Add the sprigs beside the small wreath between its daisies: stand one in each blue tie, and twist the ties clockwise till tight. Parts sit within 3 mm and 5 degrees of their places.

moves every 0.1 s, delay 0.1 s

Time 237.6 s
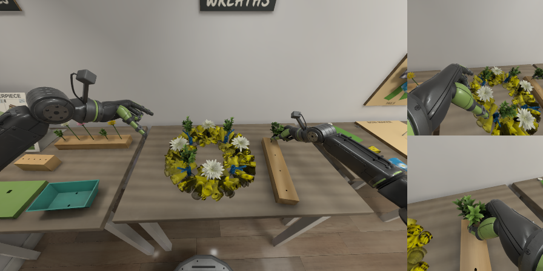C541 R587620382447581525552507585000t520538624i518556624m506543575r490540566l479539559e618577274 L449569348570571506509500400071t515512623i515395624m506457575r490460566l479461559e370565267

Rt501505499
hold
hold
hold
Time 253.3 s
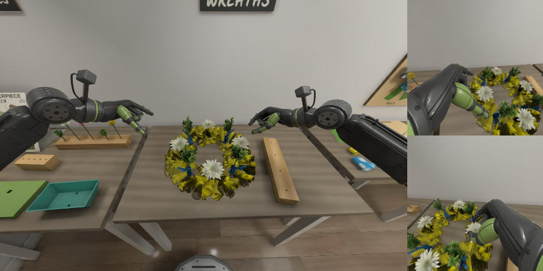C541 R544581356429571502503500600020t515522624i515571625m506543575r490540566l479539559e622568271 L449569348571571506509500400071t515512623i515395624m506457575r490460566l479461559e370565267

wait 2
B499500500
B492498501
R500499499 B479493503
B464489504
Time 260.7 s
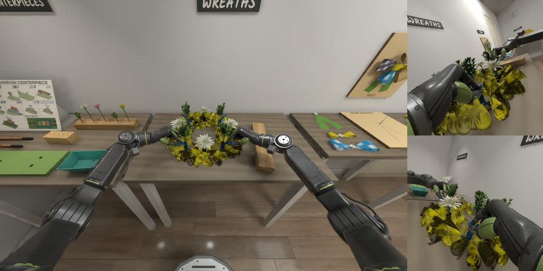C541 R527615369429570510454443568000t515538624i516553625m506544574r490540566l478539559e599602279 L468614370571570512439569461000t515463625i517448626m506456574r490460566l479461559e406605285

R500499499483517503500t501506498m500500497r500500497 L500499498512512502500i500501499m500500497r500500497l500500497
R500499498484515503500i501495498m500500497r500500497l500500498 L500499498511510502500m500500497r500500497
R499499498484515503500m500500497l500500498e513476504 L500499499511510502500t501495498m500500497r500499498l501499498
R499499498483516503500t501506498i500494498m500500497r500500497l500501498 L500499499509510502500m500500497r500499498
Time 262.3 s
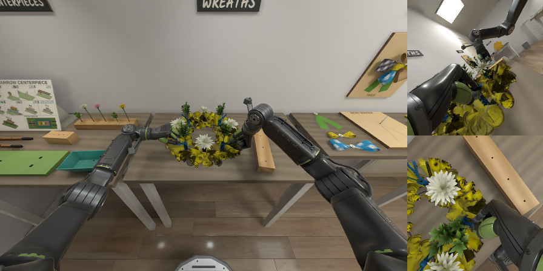C541 R528615368429569512570568524000t514541624i517551625m506545565r490542557l478541552e589587298 L469613370571570512430571501000t516464624i517449625m506456568r490459561l479460555e413599294

hold
hold
R499499498t502503499i501497499 L500499498t500498499
R500498497t500499500i500500499 L499497497t500501500i500499500
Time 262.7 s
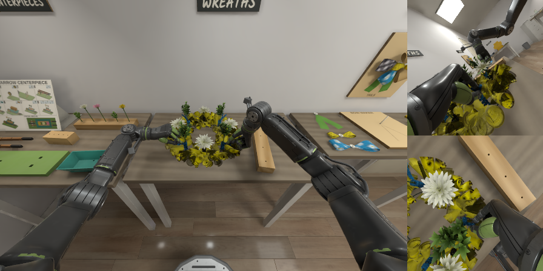C541 R528615368429570511570568520000t514541624i517552625m506545565r490542557l478541552e588586299 L468613370571570512430571501000t516464624i517450625m506456568r490459561l479460555e412599294

R502494494t500498500i500502500 L496493495t500502500i499497501
R506488492t500495500i499505500 L492489492t500504500i499495501
R513483493t500490500i498511500m500500502r500500502l500500502 L487484492t500511500i498483501m500500502r500500502l500500501
R516482495503498500500t501491500i499510500m500498504r500499504l501498503e514491495 L484482494497497500500t500508500i498482501m500500504l500500502
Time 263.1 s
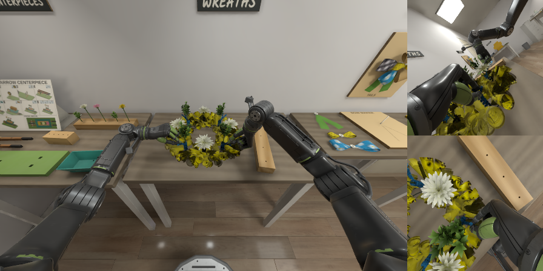C541 R529612366429569511570569520000t514538624i517554625m506545565r490542557l478541552e590586298 L467611368571570512430571501000t515466624i517449626m506456568r490459561l479460555e410599292

R511489497515486498500i499508500m500499504l501498503 L489488498484484498500t500502500i499487500m500500505r500501503
R504496499528472495500m500500502l500499503 L497496499470470495500i500497499m500500502r500500502l500500502e473514468
R501499499533468494500m500500502r500500502 L500499498466466494500m500500502r500500502e469509465
R500498499532469495500m500500502r500500502l500500502 L500498499468467494500i500502499r500500502l500500501e463490473
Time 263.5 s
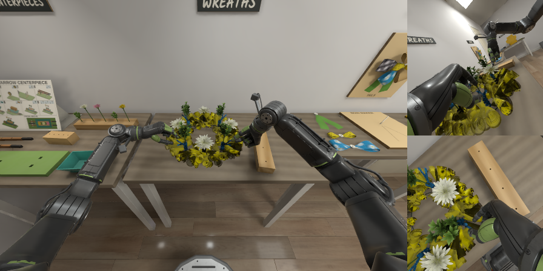C541 R534608366429569511565559549009t515530624i515564625m506543569r490541561l479539555e598585292 L462607367570570511436569468012t515472624i515433626m506456573r490460564l479460557e401602284

R500499499527474496500m500500502r500500502 L500499500473472495500l500501501e462474484
R501499500521480497500m500500502r500500502l500500502 L499500499478478496500e469468493
R501499500518484498500m500500502r500500502l500500502 L499500499482481497500
R500499500517485498500m500500502r500500502 L499499500483482497500l500500501
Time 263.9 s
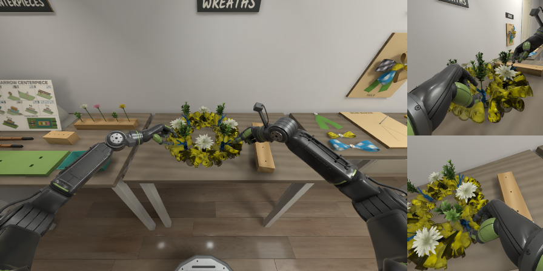C541 R534608366429570510539527588009t515529624i515565625m506543571r490541563l478539558e607588283 L462607367570570511464549421010t515471624i515435625m507456574r490460566l478461559e386593276

R500499499516485497500m500500502l501500501 L500499499483483496500
R500499499516484497500m500500502r500499501 L500498498483483496500
R500499499517483498500e509494492 L500499498482482497500
R500499499517483498500 L500499500482482497500
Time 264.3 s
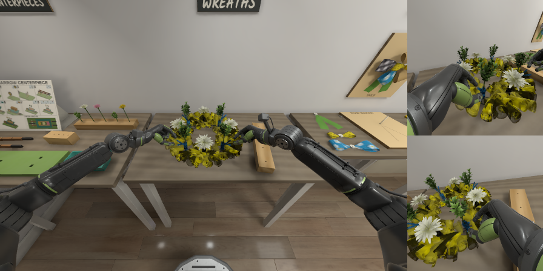C541 R534608366429570511517502599009t515529624i515565625m507543573r490541565l479539559e611588277 L462607367571570512488528405010t515471624i515435625m507456574r490460566l478461560e381584276

R501499499517484497500 L500499500482482497500
R500499499518483497500 L500498499481481497500
R500499500518483497500 L499498499482481497500
R500499500518484497500e493515499 L500499499482481497500
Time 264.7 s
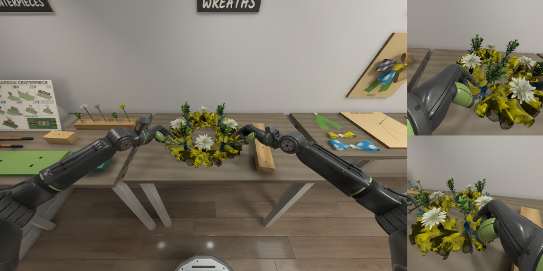C541 R533608366429569510491476597009t515529624i515565625m507543574r490540566l479539559e613586275 L462607367571570512516500401010t515471624i515435625m507456574r490460566l478461560e382584279

R499499499518483497500e484528499 L500499499481481497500
R499499499521480496500e473538502 L501499499478479496500
R499498499525476496500e463540507 L500499499475476496500
R500499499527474495500e458532515 L500499499473473496500
